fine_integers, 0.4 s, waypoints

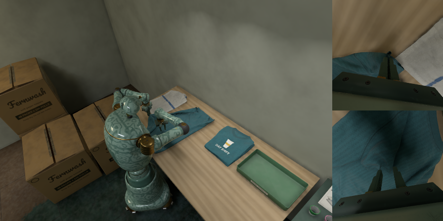R 353 53 71, -1 1 -100, -95 31 1, 30. L 350 302 94, -2 1 -100, 91 42 -1, 4. Base. Camera -147 -1110 1428, 33 67 -67, 82 -55 -14
35341,5327,7112,18365,-25395,-189,2975,34991,30180,9374,-16872,-26284,21,355,0,0,0

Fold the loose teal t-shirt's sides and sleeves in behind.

36587,270,10181,18975,-24875,-62,2975,35115,29135,10820,-16870,-26288,13,411,0,-3,-1
